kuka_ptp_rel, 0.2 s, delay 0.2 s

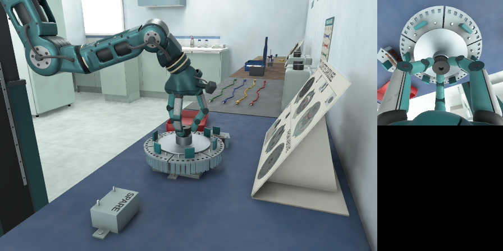R joints -21 12 96 13 -70 160, 473 178 108, -1 0 -100, -76 -65 0, 32, tips 0 -23 152, 23 13 152, -21 12 153. Torso joints 835. Camera 797 -429 350, -43 84 -33, 89 45 0

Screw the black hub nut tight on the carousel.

PTP_REL {A1 3.35, A2 2.17, A3 -2.97, A4 14.16, A5 -6.54, A6 -22.87}
GRIP(42.9)
SET_thumb({thumb_x 0.0, thumb_y -6.0, thumb_z -0.6})
SET_index({index_x 4.3, index_y 2.7, index_z 0.0})
SET_middle({middle_x -4.9, middle_y 2.5, middle_z -0.1})
